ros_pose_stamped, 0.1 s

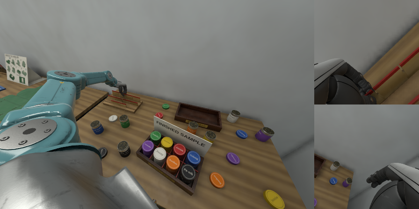R 452 -138 455, 0 0 -100, 100 0 0, 96, tips 15 -12 123, 21 106 124, 4 106 125. L 456 724 55, 0 0 -100, -93 -36 0, 0, tips 15 -42 124, 21 -55 125, 4 -55 125. Base. Head 43 40. Camera 131 58 531, 56 52 -64, 68 -73 0
right_pose: {position: {x: 0.4522, y: -0.1375, z: 0.4548}, orientation: {x: -0.707, y: -0.707, z: 0.000, w: 0.001}}
right_gripper: {position: 0.0960}
right_thumb: {thumb_x: 0.0150, thumb_y: -0.0120, thumb_z: 0.1231}
right_index: {index_x: 0.0212, index_y: 0.1056, index_z: 0.1243}
right_middle: {middle_x: 0.0040, middle_y: 0.1063, middle_z: 0.1253}
left_pose: {position: {x: 0.4560, y: 0.7244, z: 0.0555}, orientation: {x: -0.826, y: 0.564, z: 0.000, w: 0.000}}
left_gripper: {position: 0.0000}
left_thumb: {thumb_x: 0.0152, thumb_y: -0.0417, thumb_z: 0.1240}
left_index: {index_x: 0.0209, index_y: -0.0548, index_z: 0.1252}
left_middle: {middle_x: 0.0040, middle_y: -0.0553, middle_z: 0.1247}
base: {forward: 0.0000, left: 0.0000, turn_left: 0.000}
head: {pan: 0.750, tilt: 0.697}

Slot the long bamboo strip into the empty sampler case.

right_pose: {position: {x: 0.4523, y: -0.1374, z: 0.4547}, orientation: {x: -0.707, y: -0.707, z: 0.000, w: 0.001}}
left_pose: {position: {x: 0.4560, y: 0.7244, z: 0.0685}, orientation: {x: -0.826, y: 0.564, z: 0.000, w: 0.000}}
left_thumb: {thumb_x: 0.0162, thumb_y: -0.0537, thumb_z: 0.1200}
left_index: {index_x: 0.0203, index_y: -0.0468, index_z: 0.1222}
left_middle: {middle_x: 0.0042, middle_y: -0.0521, middle_z: 0.1235}
